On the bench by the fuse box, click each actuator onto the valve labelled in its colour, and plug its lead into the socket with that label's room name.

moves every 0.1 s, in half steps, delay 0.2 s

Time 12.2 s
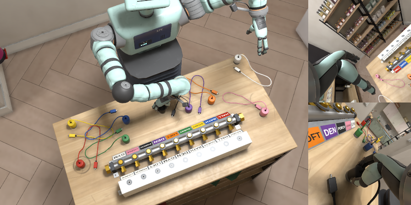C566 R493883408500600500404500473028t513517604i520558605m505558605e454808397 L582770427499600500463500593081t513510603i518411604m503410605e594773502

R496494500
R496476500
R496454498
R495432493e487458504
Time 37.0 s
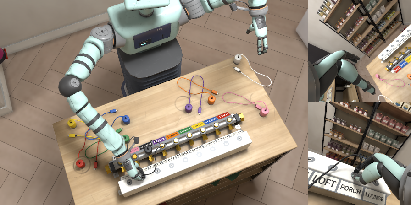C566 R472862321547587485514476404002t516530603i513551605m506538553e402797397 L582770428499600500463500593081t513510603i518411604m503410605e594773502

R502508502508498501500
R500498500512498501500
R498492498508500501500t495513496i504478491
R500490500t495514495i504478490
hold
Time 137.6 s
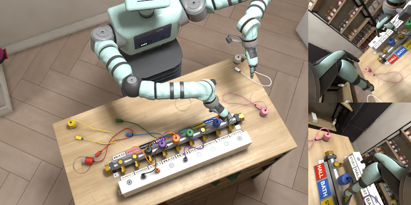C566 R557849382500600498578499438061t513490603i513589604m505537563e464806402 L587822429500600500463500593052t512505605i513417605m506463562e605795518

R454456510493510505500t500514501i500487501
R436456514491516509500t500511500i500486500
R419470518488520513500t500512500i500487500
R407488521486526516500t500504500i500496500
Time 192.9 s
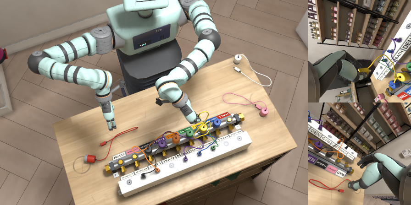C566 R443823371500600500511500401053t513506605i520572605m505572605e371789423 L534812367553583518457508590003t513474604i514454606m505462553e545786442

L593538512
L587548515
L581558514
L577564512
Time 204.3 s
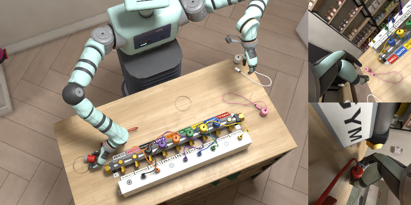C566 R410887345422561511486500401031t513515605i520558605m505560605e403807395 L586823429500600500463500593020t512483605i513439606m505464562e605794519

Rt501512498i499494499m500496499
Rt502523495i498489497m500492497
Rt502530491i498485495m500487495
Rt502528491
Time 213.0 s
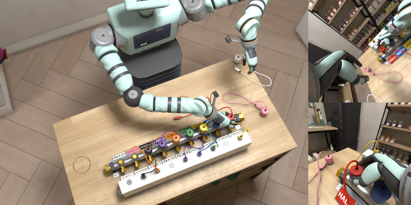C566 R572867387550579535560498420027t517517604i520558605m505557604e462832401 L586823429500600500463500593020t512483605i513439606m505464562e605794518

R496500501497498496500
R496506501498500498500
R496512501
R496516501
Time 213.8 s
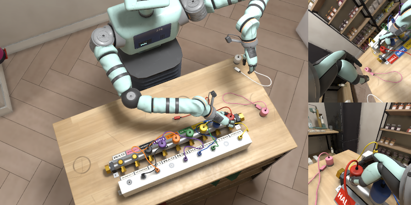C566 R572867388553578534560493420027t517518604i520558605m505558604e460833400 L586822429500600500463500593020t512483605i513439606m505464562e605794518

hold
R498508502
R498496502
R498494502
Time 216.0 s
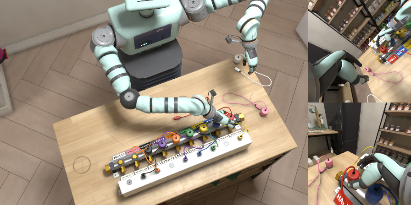C566 R570860386552578534560494420053t514506605i520571605m505572605e458829398 L587823429500600500463500593020t512483605i513439606m505464562e605794519

R488466497
R492480499
hold
hold
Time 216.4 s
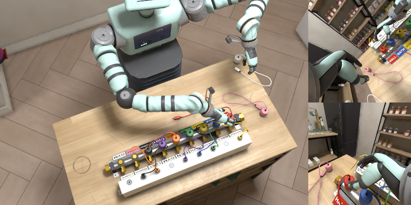C566 R567850384552578534560494420052t513507604i520572605m506572605e455823397 L587823429500600500463500593020t512483605i513439606m505464562e605794519

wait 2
R476478499498502502500 L473500491497502506500t500505500i499495500
R450458496498502504500 L450506480495504511500t500506500i499494500
R428448495495504507500 L433518473494504517500
R412448495495504511500 L423532468491506523500
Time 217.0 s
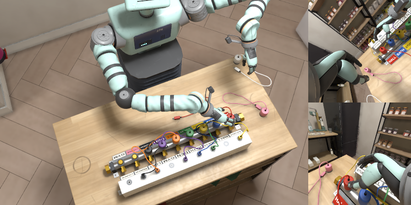C566 R564847384552579533559494420052t513506604i520572605m506572605e451820395 L583823427497600499463500593023t512485605i513436606m505464562e605794516

R402454494492506515500 L423546468488508529500i500499500
R396460493492508517500e425460491 L425556468488508531500
R394466493492508517500e420464496 L427560471490506533500
R390470492492508519500 L427564469490506535500
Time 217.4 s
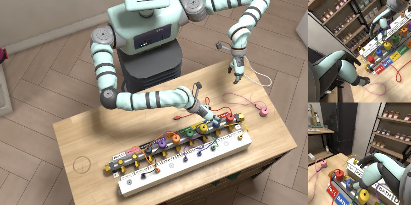C566 R547838382547584527557495418052t513506604i520572605m506572605e439812392 L569830421481598494467500594028t512489605i512433606m505464562e606796511

R390474492492508519500 L429566469488508533500e507536461
R388476492492508519500 L429568471488508533500
R388478492492508519500 L431568471490508533500
R388480490494508519500 L431572471492508535500
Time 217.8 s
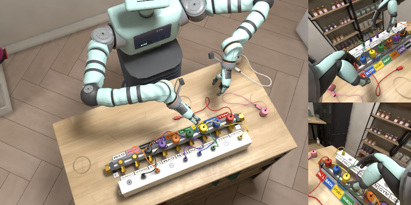C566 R524832380538591518551496414053t513506604i520572605m506572605e421803392 L553844413458590488472500596029t512489605i512433606m505464562e608803503

R390480490493506521500 L433574471492508535500
R390482490493508521500 L435574472492506533500
R390484492494508519500 L437574474492506529500
R390484492494508519500 L438572476493506527500
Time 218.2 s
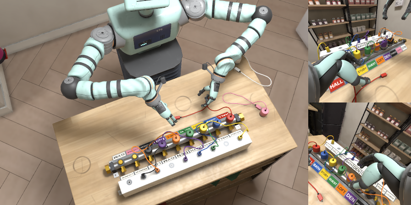C566 R497828377524597509546497411053t513506604i520572605m506572605e399795400 L536862406433573486479499598029t512489605i512433606m505464562e607823490

R390484492493508521500 L444566479493504521500
R390486492494508519500 L454558484496502514500
R392486490496506518500 L467544490497500508500
R398488491496506516500 L479528493
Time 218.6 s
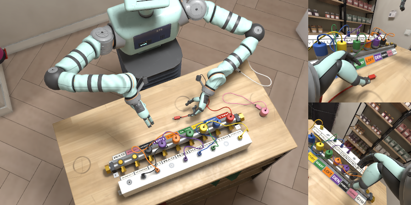C566 R472826374511599503541498409053t513506604i520572605m506572605e383792410 L522877401420559487483500599029t512489605i512433606m505464562e602844483

R408490492497504512500 L488516497
R420490494499502508500 L494506501
R436492496 L498502502
R454494498
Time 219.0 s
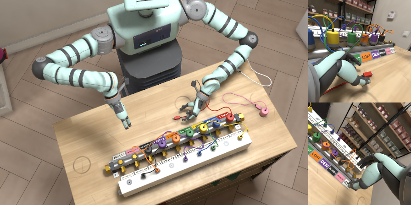C566 R451824372502600500538499407053t513506604i520572605m506572605e371792421 L518883399419557486483501599029t512489605i512433606m505464562e599850482

R476496499500500502500
hold
hold
R502496502
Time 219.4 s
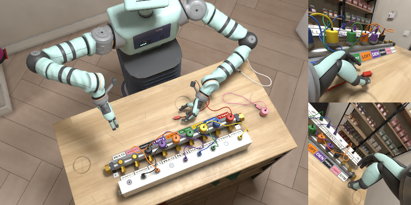C566 R442823371501600500537500407053t513506604i520572605m506572605e367793425 L518883399419557486483501599029t512489605i512433606m505464562e599850482

hold
hold
R501496504
R503496504
hold
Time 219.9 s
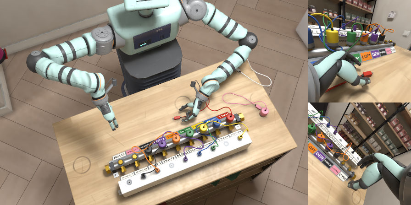C566 R443823371500600500537500407053t513506604i520572605m506572605e367793425 L518883399419557486483501599029t512489605i512433606m505464562e599850482

hold
hold
L494506501t500494500i500505500
L486514500502500500500
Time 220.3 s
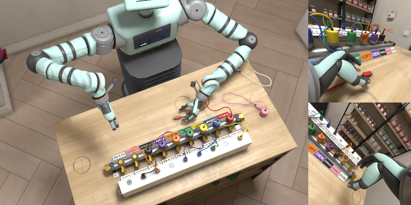C566 R443823371500600500537500407053t513506604i520572605m506572605e368793425 L518883399419557486483501599029t512489605i512433606m505464562e599850482

L482518498i500505500
L482520498t500495500i500506500
L484516500t500495500i500506500
L488510500i500506500
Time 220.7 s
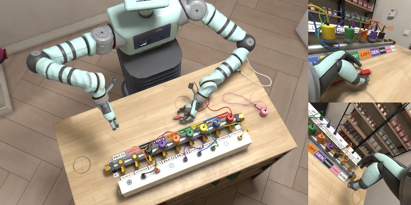C566 R443823371500600500537500407053t513506604i520572605m506572605e368793425 L514887398419557487483500599020t513483605i512438606m505464562e596855481

L494504501t500495500i500507500
Lt500495500i500507500
Lt500495500i501507500
Lt500495500i501507500
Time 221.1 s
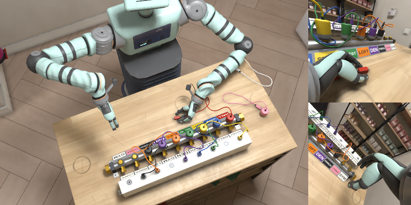C566 R443823371500600500537500407053t513506604i520572605m506572605e368793425 L513889398419557486483500599010t513478605i513446606m505464562e595857480

Lt500495500i501507500
Lt500494500
Lt500492498i501509497m500500499
Lt501485495i503516493m500500497
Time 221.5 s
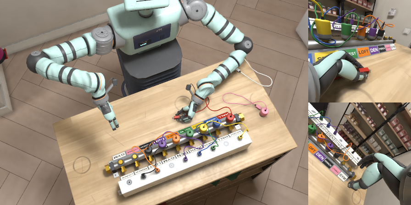C566 R443823371500600500537500407053t513506604i520572605m506572605e368793425 L513889398419557486483500599004t513474605i513451607m505464562e595857480

Lt502479491i504522489
Li504520490m500500497
Lt503477491i503522490m500500497
Lt503478492
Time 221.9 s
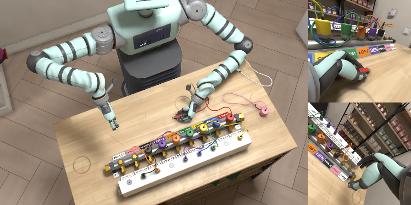C566 R443823371500600500537500407053t513506604i520572605m506572605e368793425 L513889398419557486483500599002t512473605i514453606m505463559e595857480

Lm500500497
hold
hold
Lt504478492m500500498
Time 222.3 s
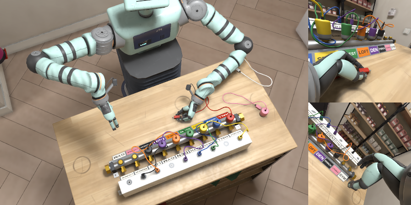C566 R443823371500600500537500407053t513506604i520572605m506572605e368793425 L513889398419557486483500599003t512473605i514453606m505463556e595857480

hold
L502498502
Lm500499498
hold
hold
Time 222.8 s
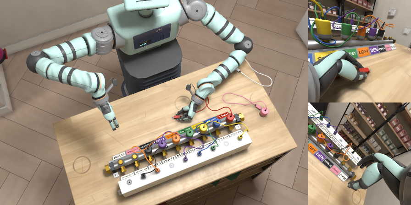C566 R443823371500600500537500407053t513506604i520572605m506572605e368793425 L513889398419557486483500599003t513473605i514453606m505463553e595857480

Lt502488497i502511496
Lt499500500i500501500m500501501
Lt500501500i500499500
Lt500501500i499499500
Lt500502499i499498499
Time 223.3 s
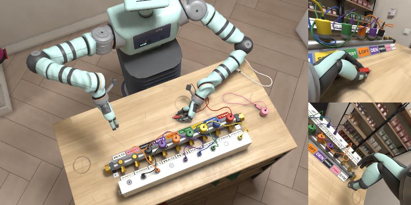C566 R443823371500600500537500407053t513506604i520572605m506572605e368793425 L513889398419557486483500599004t513474605i515453606m505462553e595857480

Lt500502499i499498499
Lt500508500i499489499m500500503
Lt500512500i499485500m500500504
Lt500513500i499484500m500500503
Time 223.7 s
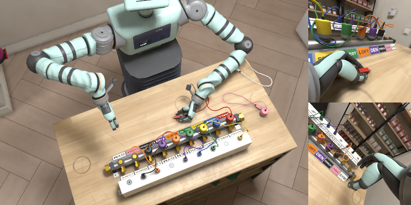C566 R443823371500600500537500407053t513506604i520572605m506572605e368793425 L513889398419557486483500599008t512477604i513450605m505463554e595857480

Lt500508500i500490500m500500505
Lt500503500m500500505
hold
hold
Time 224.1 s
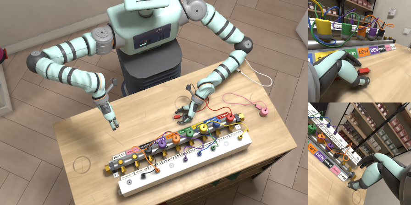C566 R443823371500600500537500407053t513506604i520572605m506572605e368793425 L513889398419557486483500599028t512489605i512434606m505463558e595857480

hold
hold
hold
hold
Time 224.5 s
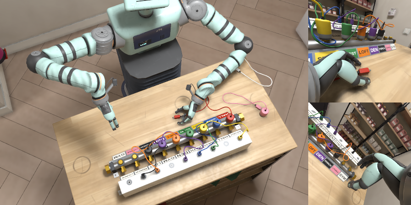C566 R443823371500600500537500407053t513506604i520572605m506572605e368793425 L513889398419557486483500599029t512489605i513432606m505463562e595857480

hold
L502494502
L508490503
L512486503
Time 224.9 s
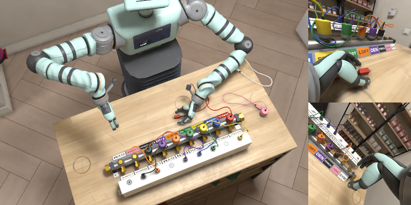C566 R443823371500600500537500407053t513506604i520572605m506572605e368793425 L513889398419557486483500599029t512489605i513432606m505463562e595857480

L516484504
L515482506
L517482506
L516482504
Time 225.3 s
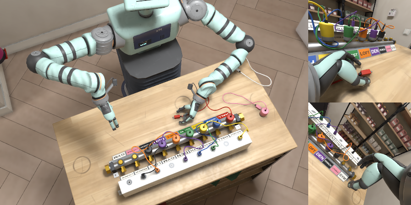C566 R443823371500600500537500407053t513506604i520572605m506572605e368793425 L515887398419557486483500599029t512489605i513432606m505463562e596854481

L512486503
L507490505
hold
L502496502
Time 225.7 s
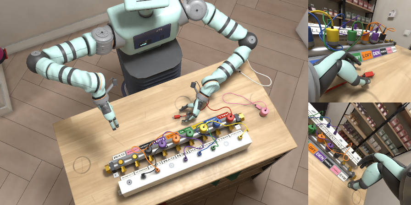C566 R443823371500600500537500407053t513506604i520572605m506572605e368793425 L518884399419557486483500599029t512489605i513432606m505463562e599850482

hold
L502496502
hold
hold
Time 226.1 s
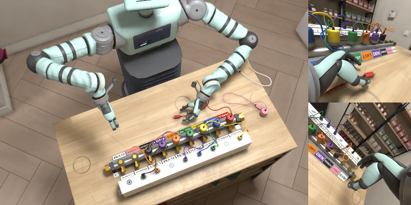C566 R443823371500600500537500407053t513506604i520572605m506572605e368793425 L519883399419557486483500599029t512489605i513432606m505463562e599849482

hold
L492504503t501494500i500505500
L481512504500502498500
L477516503t500494500i500505500
L476518501498502500500t500495500i500505500
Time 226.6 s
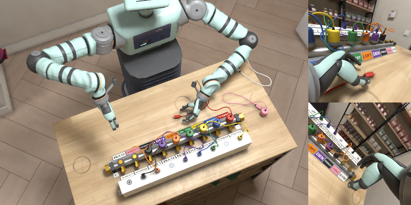C566 R443823371500600500537500407053t513506604i520572605m506572605e368793425 L518885399419557487483499599025t513487605i513435606m505463562e598851482

L480516501t500496500i500506500
L486510502t500496500i500506500e493508491
L494504501t500496500i500506500e497498492
Lt500496500i500506500e499498496
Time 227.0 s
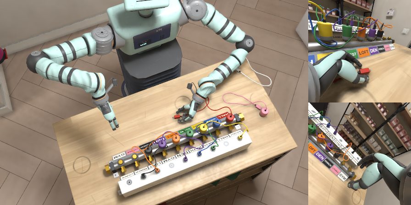C566 R443823371500600500537500407053t513506604i520572605m506572605e368793425 L513889399419558487485500599017t513481605i513441606m505463562e596855480

Lt500495500i500506500
Lt499495500i500506500
L500496502t500495500i501506500
Lt500495500i501507500
